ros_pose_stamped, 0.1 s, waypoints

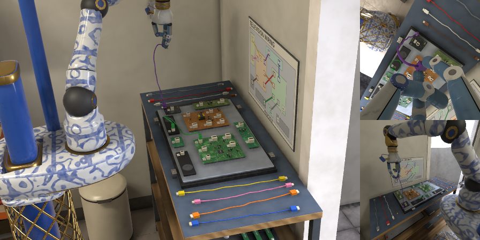R 422 368 329, -6 4 -100, 100 6 -5, 21, tips 0 28 102, 14 5 151, -13 4 151. Base. Camera 118 -1570 1053, 15 86 -49, 98 -21 -6
pose: {position: {x: 0.4217, y: 0.3680, z: 0.3285}, orientation: {x: -0.684, y: -0.729, z: 0.006, w: 0.033}}
gripper: {position: 0.0214}
thumb: {thumb_x: 0.0000, thumb_y: 0.0281, thumb_z: 0.1023}
index: {index_x: 0.0137, index_y: 0.0046, index_z: 0.1509}
middle: {middle_x: -0.0128, middle_y: 0.0045, middle_z: 0.1512}
base: {forward: 0.0000, left: 0.0000, turn_left: 0.000}

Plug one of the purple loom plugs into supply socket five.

pose: {position: {x: 0.4287, y: 0.3717, z: 0.3273}, orientation: {x: -0.770, y: -0.636, z: 0.015, w: 0.051}}
gripper: {position: 0.0065}
thumb: {thumb_x: 0.0000, thumb_y: 0.0282, thumb_z: 0.1022}
index: {index_x: 0.0037, index_y: 0.0033, index_z: 0.1471}
middle: {middle_x: -0.0024, middle_y: 0.0024, middle_z: 0.1470}
base: {forward: 0.0000, left: 0.0003, turn_left: 0.000}
